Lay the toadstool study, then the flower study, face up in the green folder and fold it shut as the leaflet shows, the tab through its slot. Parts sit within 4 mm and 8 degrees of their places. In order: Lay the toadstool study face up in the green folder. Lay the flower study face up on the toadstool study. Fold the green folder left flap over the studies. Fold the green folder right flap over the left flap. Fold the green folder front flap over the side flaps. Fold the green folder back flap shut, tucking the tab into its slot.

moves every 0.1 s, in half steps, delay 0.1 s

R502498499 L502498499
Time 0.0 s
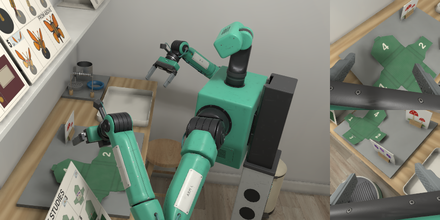C529 R507694671450565443428505569110e604711734 L449694534452568555582512557110e516713443

B500500503
B499498511
B497497522
B495495534
B494494545
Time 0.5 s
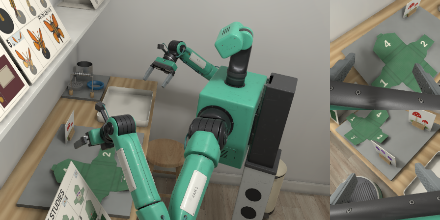C529 R503694667453565440425506566110e599711735 L452694529450568553579512560110e521713441

B493492554
B493491562
B492490569
B491489574
B490488580
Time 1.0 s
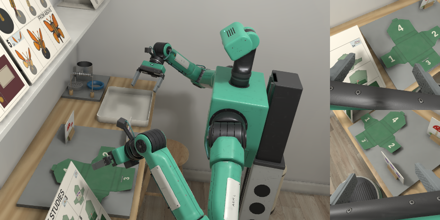C529 R491694649467565432412506548110e572711736 L471694502439568541564512576110e555713432

B490488581
B490488581
B490488580
B491489577
B492489573
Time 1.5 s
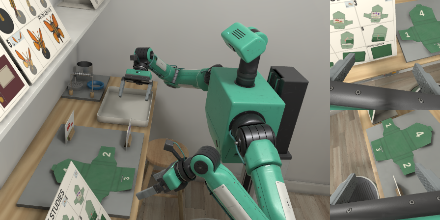C529 R483694624486565425403506523110e534711728 L501694477431568524542512590110e606713432

B492490566
B493492556
B494493548
B495494538
B496496529
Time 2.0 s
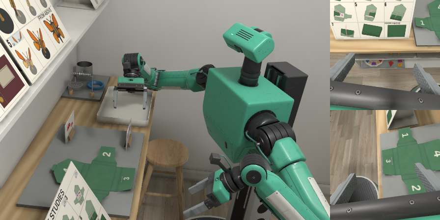C529 R481694601503565424400505500110e507711714 L532694462427568507520512597110e644713442

B498498516
hold
hold
hold
hold
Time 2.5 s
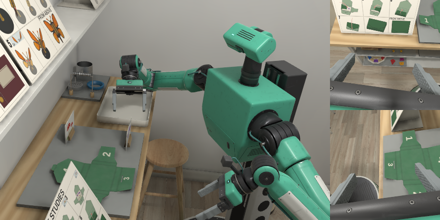C529 R481694595508565424400506495110e501711710 L540694460427568503515512598110e653713446

hold
R502492501e498494499 L502492501e500492500
R502478501e498480499 L502478501e500476500
R502460501e497464498 L502460501e499460497
R503448502e495456497 L503448502e497450493
R502448501e496456495 L502448501e497450493
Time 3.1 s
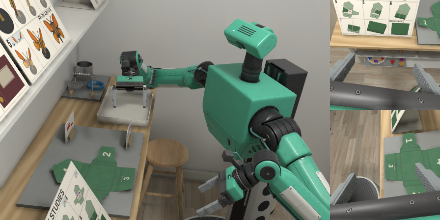C529 R481688595507565424400505495110e500707710 L540688460427568503515512598110e653709446

R502452501e498458496 L502452501e499452497
R502456501e499460497 L502456501e500456500
R501456503e500458500 L501456503e500456500
R501466503e503460502 L501464503e501462503
R502480501e505472503 L503478502e503476507
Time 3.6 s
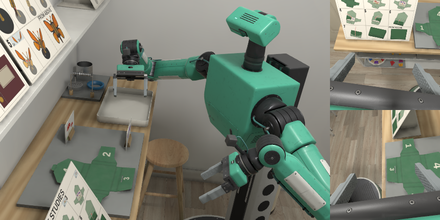C529 R481676595507565424400505495110e500695709 L540676460427568503515512598110e652697445

Re503492499 L503494502
hold
hold
hold
hold
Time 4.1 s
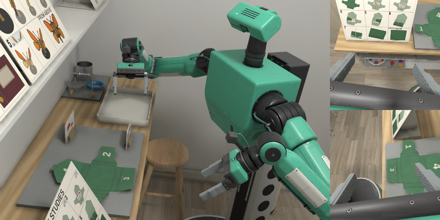C529 R481675595508565424400506495110e501692710 L540675460427568503515512598110e653694446

E488504
E461514
E427526
E399537
E387541
E395538
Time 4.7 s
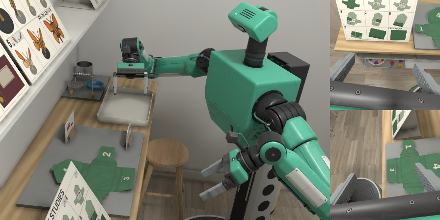C529 R481675595507565424400506495110e501692710 L540675460427568503515512598110e653694446

E422528
R502498502
hold
hold
hold
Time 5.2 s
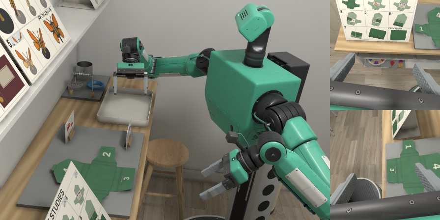C529 R481675595507565424400505495110e501692710 L540675460427568503515512598110e653694446

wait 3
R502500502
R505504506500496498500
R507514509502490496500e505490512
R507524515503486494500e510478523
R508532523503480492500e515468531
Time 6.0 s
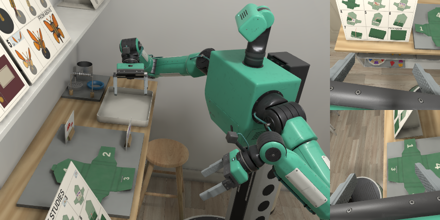C529 R481677596511565425401507491110e502691711 L540675460427568503515512598110e653694446

R509538531499476488500e524466538
R508542539497476484500e528460542
R506542546492478483500e532452545
R499540552486480481500e534442547
R490538561482486482500e539434549
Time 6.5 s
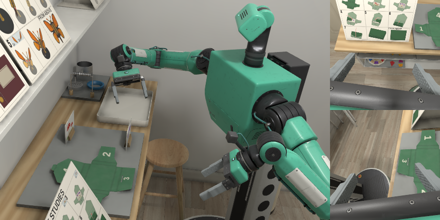C529 R483687604533561428406518472110e508681721 L540675460427568503515512598110e653694446

R480534568478496484500e542430546
R469530575475506488500e544430540
R457528582473514494500e543424536
R448524589476522500500
R444522595480528506500
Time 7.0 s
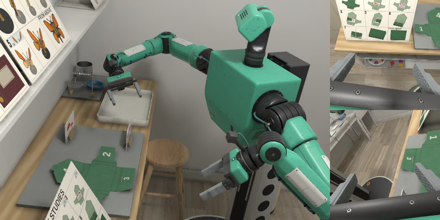C529 R476696623540540418409522466110e520662733 L540675460427568503515512598110e653694446

R443520600485532511500
R441516604491534517500
R447512599496532518500
R456510590500528518500
R465506578501524516500
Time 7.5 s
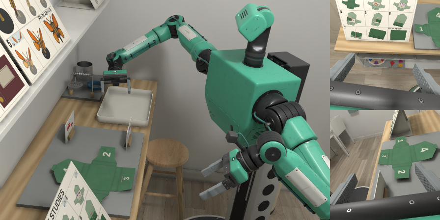C529 R462701646514533406401511489110e530641737 L540675460427568503515512598110e653694446

R476502562501518512500
R486500541503512508500
R494498519
hold
hold
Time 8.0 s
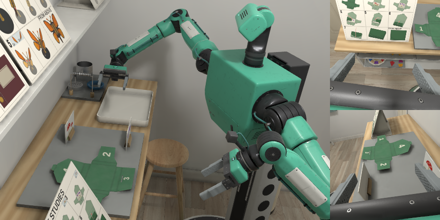C529 R454702663494534406400500506110e534635737 L540675460427568503515512598110e653694446

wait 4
R504498500
hold
R504496500
hold
hold
hold
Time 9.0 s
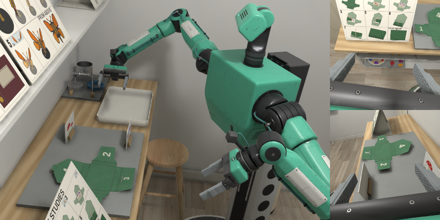C529 R455702663494534406400500506110e534634737 L540675460427568503515512598110e653694446

L500500500502498500500
L496504500506496499500
L492510499510494501500e490512501
L486516499516490501500e482524504
L478520502522486500500e476526502
L470526505528484499500e472526503
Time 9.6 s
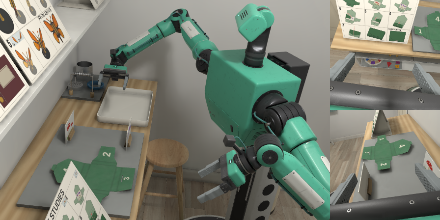C529 R455702663494534406400500506110e534634737 L538676460427568504511506599110e651696446

L465532509532482499500e466532503
L457536514536480499500e458534504
L450538521538478497500e452534502
L442540529542478494500e444534503
L435542538542478494500e436534504
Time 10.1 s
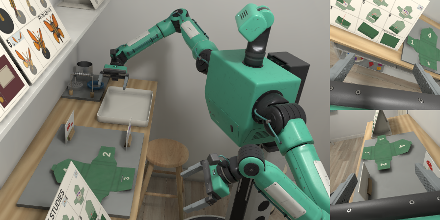C529 R455702663494534406400500506110e534634737 L527686463427567512492474596110e641704447

L430542547543478492500
L425540557543478490500e420530503
L424538567541480488500e416522504
L423538577537480487500e412518504
L423534585535482485500e408512506
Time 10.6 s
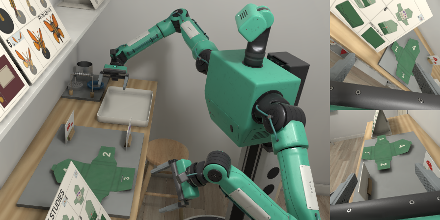C529 R455702663494534406400500506110e534634737 L509697474429567523473445579110e622712448

L428532589531484483500e408504506
L434528592527484484500e408496506
L440526594523484484500e410492506
L446524591519486484500e412486506
L454522585515488487500e418482507
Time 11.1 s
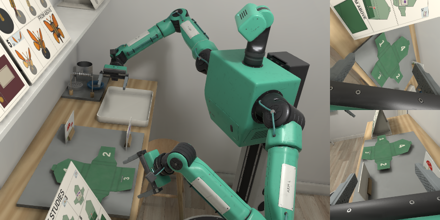C529 R454702663494534406400500506110e534634737 L490706498435570531452431555110e598713450

R504498498 L461522578511488487500e426478507
L468520571509488489500e432476508
L473518561505490491500e440476507
L480516550503492492500e448476507
L486512539503492494500e457478508
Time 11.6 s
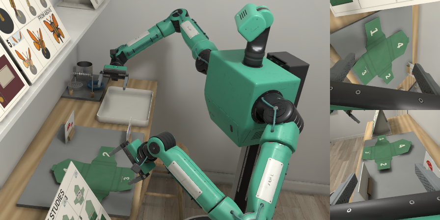C529 R455702663494534406400500506110e534634737 L478713519440574531438433540110e579707452

L491508531502494496500e466482505
L494506523500496498500e474486504
L497504512500496498500e484492503
hold
hold
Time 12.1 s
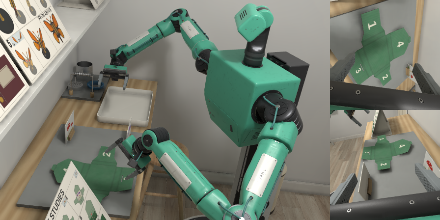C529 R455702663494534406400500506110e534634737 L474716529442577528432436536110e571703453

hold
hold
hold
L504498498
L506496497
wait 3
